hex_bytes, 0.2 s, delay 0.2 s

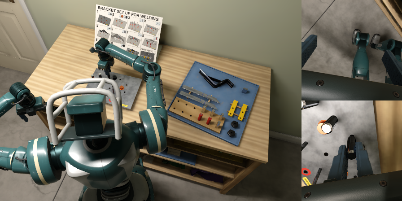R -237 1110 915, 0 100 0, 29 0 96, 15. L -531 1044 581, 0 100 0, 96 0 29, 110. Base. Camera 1200, 1 84 54, 100 -1 0

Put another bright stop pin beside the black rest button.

7F6802848800800800FFF800800800800800800000800800800
